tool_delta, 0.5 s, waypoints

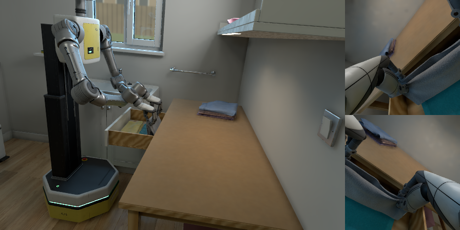R -94 563 1426, 18 98 1, 98 -18 -12, 2, tips 16 35 135, 25 53 135, 5 54 135, -11 52 132. L -66 563 1628, 18 95 24, -98 17 6, 2, tips 16 -36 135, 26 -53 135, 9 -54 136, -12 -52 132. Base. Camera 1363, 3 33 94, 100 -8 0

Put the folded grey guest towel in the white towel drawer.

R499486510505500500498t505539482i495480490m501489495r500501500 L501513510495500501498t505460482i494520490m497512494r500500500 B500500500
